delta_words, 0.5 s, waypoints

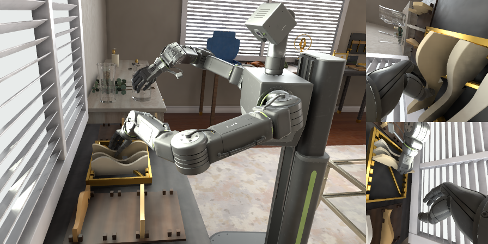R -155 300 1137, -45 82 35, -63 -1 -78, 26, tips 13 20 105, 18 59 106, 4 58 105, -10 59 103, -23 61 92. L -222 507 960, -52 85 -13, 15 -6 -99, 8, tips 12 -25 105, 17 -45 106, 4 -46 106, -11 -44 103, -23 -42 92. Base. Camera 1331, 2 36 93, 100 -6 0

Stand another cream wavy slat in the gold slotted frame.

R right 0 tipaway 0 open 1t500500500r500500500l500499500 L left 5 down 13 near 1 tipleft 1 close 8t501485496i499512496m500504497r501503499 B500500500
